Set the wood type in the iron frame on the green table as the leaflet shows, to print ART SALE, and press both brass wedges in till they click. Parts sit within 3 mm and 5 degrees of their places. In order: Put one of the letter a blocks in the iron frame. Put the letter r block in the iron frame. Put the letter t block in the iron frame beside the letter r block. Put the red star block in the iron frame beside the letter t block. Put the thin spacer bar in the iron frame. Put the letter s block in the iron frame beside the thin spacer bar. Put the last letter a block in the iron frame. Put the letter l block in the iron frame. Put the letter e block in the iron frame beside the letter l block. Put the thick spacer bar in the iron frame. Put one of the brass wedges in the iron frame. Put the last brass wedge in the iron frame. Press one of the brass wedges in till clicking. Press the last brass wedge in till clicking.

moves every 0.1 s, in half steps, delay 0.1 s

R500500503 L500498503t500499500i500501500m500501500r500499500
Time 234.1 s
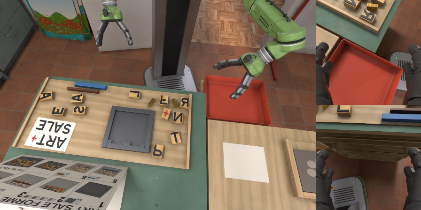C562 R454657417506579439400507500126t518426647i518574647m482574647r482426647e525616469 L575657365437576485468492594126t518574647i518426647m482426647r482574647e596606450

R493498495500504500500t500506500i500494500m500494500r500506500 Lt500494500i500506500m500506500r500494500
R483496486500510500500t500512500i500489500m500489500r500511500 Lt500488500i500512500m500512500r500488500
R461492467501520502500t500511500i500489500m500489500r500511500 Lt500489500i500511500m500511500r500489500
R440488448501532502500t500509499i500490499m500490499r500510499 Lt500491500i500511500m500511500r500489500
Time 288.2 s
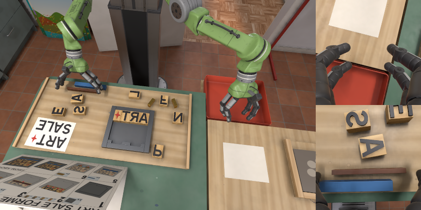C562 R417678365494586450401500512126t518408635i518590636m482589637r482410636e418627473 L579660327505587450401500489060t518538647i518462646m482462647r482538647e529611418

R500516503t500500499i500499501m500499501r500501501
R498506501t500502501i500494503m500494503r500507503
Rt500501501i500499500m500499500r500501501
Rt500499500i500498501m500497501r500502501
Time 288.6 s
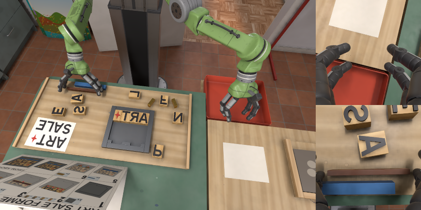C562 R417681365494586450401500511126t518412637i518585639m482585639r482415639e419627473 L580660327505587450401500489060t518538647i518462646m482462647r482538647e529611418

Rt500502501i500494503m500494503r500506503
Rt500501501i500501500m500501500r500500501
Rt500507505i500497503m500497503r500504504
Rt500510507i500500501m500500501r500501502
Rt500504503i500497502m500497502r500506503
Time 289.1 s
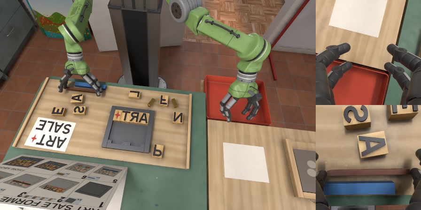C562 R417681365494586450401500511126t518414639i518584640m482583641r482416641e419627473 L580660327505587450401500489060t518538647i518462646m482462647r482538647e529611418

Rt500503502i500496503m500496503r500505503
Rt500502502i500496503m500501500r500502501
Rt500499499i500499500m500498501r500502501
Rt500502500i500495501m500493503r500508503
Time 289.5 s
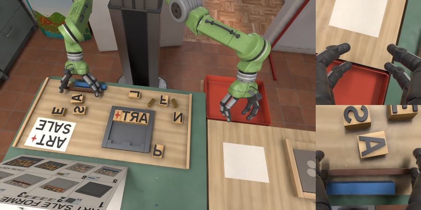C562 R417681365494586450401500512126t518421644i518579644m482583642r482418643e419627473 L580660327505587450401500489060t518538647i518462646m482462647r482538647e529611418

Rt500505501i500490503m500487505r500514505
Rt500507503i500488504m500485506r500516506
hold
Rt500503501
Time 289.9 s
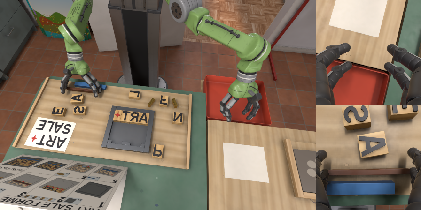C562 R417681365494586450401500512126t518425645i518571646m482581642r482420643e419627473 L580660327505587450401500489060t518538647i518462646m482462647r482538647e529611418

Rt500496499i500510498m500496503r500502502
Ri500511497m500495503r500503502
Rm500494503
Rm500493504r500505503
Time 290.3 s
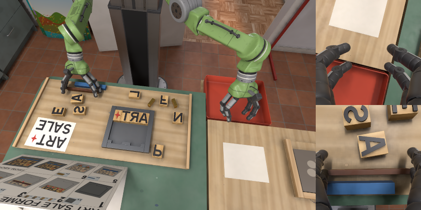C562 R417681365494586450401500512126t518424645i518575646m482582643r482419643e419627473 L580660327505587450401500489060t518538647i518462646m482462647r482538647e529611418

Rm500492504r500506503
Rm500491504r500507503
Rm500490504r500508503
Rm500490504r500509503
Rm500489504
Rm500488504r500510504
hold
Rm500487505r500511505
Rr500512505
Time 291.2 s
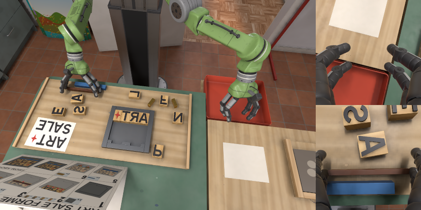C562 R417681365494586450401500511126t518423645i518578645m482581643r482419643e419627473 L579659327505587450401500489060t518538647i518462646m482462647r482538647e529611418

Rm500486506
Rr500513505
Rm500485506r500514506
Rm500484506
R500500500r500515506
R500496500m500483507r500516506e500512500 Le500498500
R500484500m500482507
R498470501r500517506
R503452500m500482507r500518507
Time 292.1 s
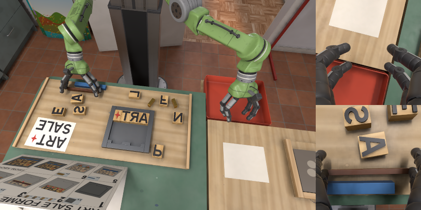C562 R417680365494586450401500511126t518423645i518578645m482580644r482419643e419629473 L579660327505587450401500489060t518538647i518462646m482462647r482538647e529611418

R509444495m500481507 L500498503
R526450481r500519507
R545464467m500480507
R569472449r500520507
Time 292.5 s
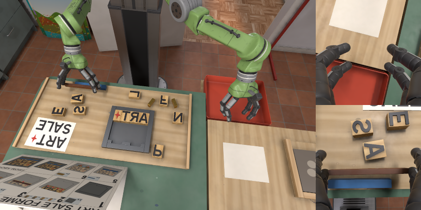C562 R419670363494586450401500512126t518423645i518578645m482580644r482419643e417627471 L580659327505587450401500489060t518538647i518462646m482462647r482538647e529611418

R585474436m500479507r500521507
R594478428r500522507
R597482428m500478507
R598490430r500522507
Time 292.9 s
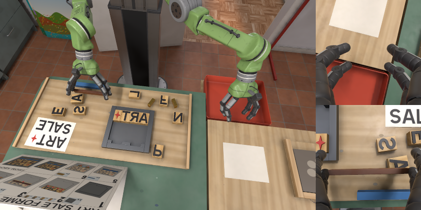C562 R435665351493586450401499512126t518423645i518578645m482580644r482420643e416629453 L579659327505587450401500489060t518538647i518462646m482462647r482538647e529611418

R596500431m500477507r500523507
R595508430m500477507
R593514431m500476507r500524508
R587520436
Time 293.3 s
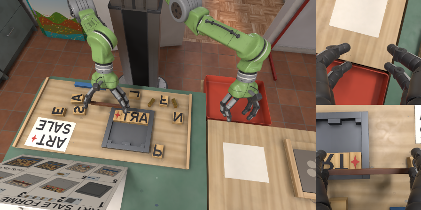C562 R458665334493587450401499512126t518423645i518578645m482580644r482420643e428628429 L580659327505587450401500489060t518538647i518462646m482462647r482538647e528611418

R580522443m500475507r500525508
R559518458r500526508
R536512475m500475507
R513506491r500527508
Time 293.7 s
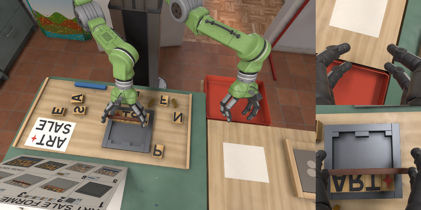C562 R473669323493587450401499512126t518423645i518578645m482579643r482420643e436625418 L580660327505587450401500489060t518538647i518462646m482462647r482538647e528611419

R502502499499500498500m500474508r500528508
hold
Rm500473508r500529509
hold
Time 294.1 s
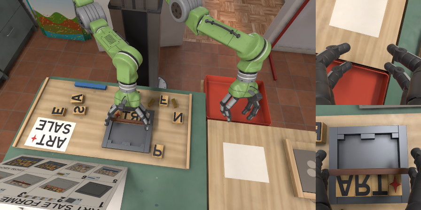C562 R475670322494586450401500512126t518423645i518578645m482580643r482420643e437625418 L580659327505587450401500489060t518538647i518462646m482462647r482538647e528611419

Rm500472509r500529509
Rm500471509r500530509
R496498501
Rm500470509r500530508
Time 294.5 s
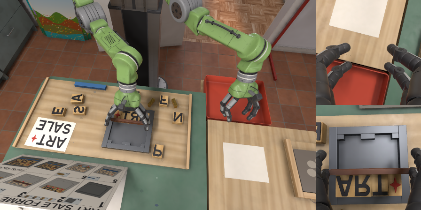C562 R475670322494586450401500512126t518423645i518578645m482580643r482421644e437625418 L580660327505587450401500489060t518538647i518462646m482462647r482538647e529611418

Rm500469509
Rr500531508
Rm500468509
R501508504501500502500m500467509r500531508
R502526506500500506500r500532508
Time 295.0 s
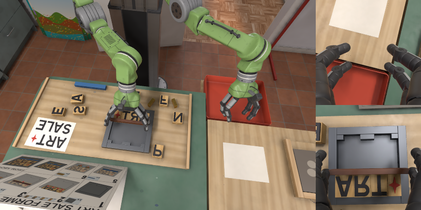C562 R474670322494586450401500512126t518423645i518578645m482580643r482421644e437625418 L580659327505587450401500489060t518538647i518462646m482462647r482538647e528611419

R502534506501500507500m500466509
R501528504
R501514502m500465509r500533508
R504508502m500464509
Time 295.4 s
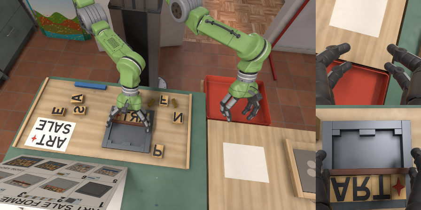C562 R475676322491587451401496512126t518423645i518578645m482580643r482421644e438626417 L580659327505587450401500489060t518538647i518462646m482462647r482538647e528611419

R504504502499500498500
R501504502499500496500m500463509
R498504504499500493500r500533508
R497504503m500462509r500534508
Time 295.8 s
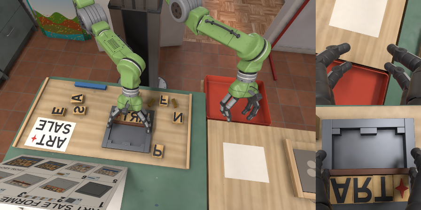C562 R475677322493587450401499512126t518423645i518578645m482580643r482421644e437626418 L580659327505587450401500489060t518538647i518462646m482462647r482538647e528611419

R497502505499500496500m500461509
R498500507
R499500508m500460510
Rr500535509
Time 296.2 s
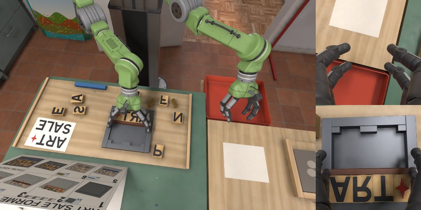C562 R475678323494586450401500512126t518423645i518578645m482580643r482421644e436627419 L580660327505587450401500489060t518538647i518462646m482462647r482538647e529611418

Rm500459510
hold
Rm500458509r500536509
Rt500494496i500506497m500465508r500529507
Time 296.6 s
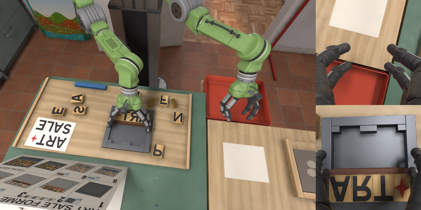C562 R475678323494586450401500512126t518423645i518578645m482580644r482421644e436627419 L580659327505587450401500489060t518538647i518462646m482462647r482538647e528611419

Rt500488492i500511492m500473505r500521504
Rt500488492i500512492m500478504r500517503
Ri500508494m500481503r500515502
Rm500484503r500513502
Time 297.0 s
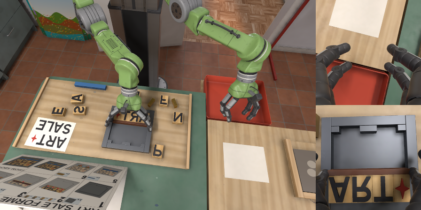C562 R475678323494586450401500512126t518411637i518588638m482580642r482420642e436627419 L580660327505587450401500489060t518538647i518462646m482462647r482538647e528611419

Rm500486504r500510503
Rm500489504r500508503
Rm500491504r500506502
Rm500493503r500504502
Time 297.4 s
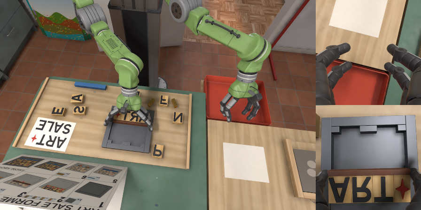C562 R475678323494586450401500512126t518409636i518590636m482580640r482420640e436627419 L580659327505587450401500489060t518538647i518462646m482462647r482538647e528611419

Rm500494503r500501501
Rm500496502r500499500
Rm500498501r500498499
R500492503m500500501r500496499
R500484503m500501500r500495498
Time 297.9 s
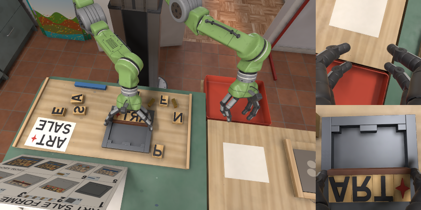C562 R475678323494586450401500512126t518409636i518590636m482581640r482418640e436627419 L580659327505587450401500489060t518538647i518462646m482462647r482538647e528611419

R498472501m500503499r500493497
R497464503m500504498
R496466501m500506497r500496498
R498482501m500506497
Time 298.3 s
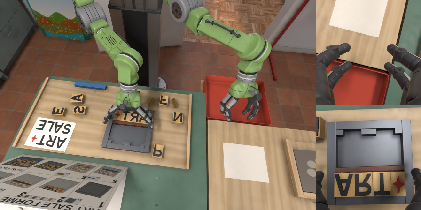C562 R475672323495586450401501512126t518409636i518590636m482585639r482411637e436626419 L580660327505587450401500489060t518538647i518462646m482462647r482538647e529611419

R498494501m500504497r500499499
hold
Rm500501499
R493496504t500507505i500494505m500494505r500506505
R480490507t500512508i500489508m500489508r500512508
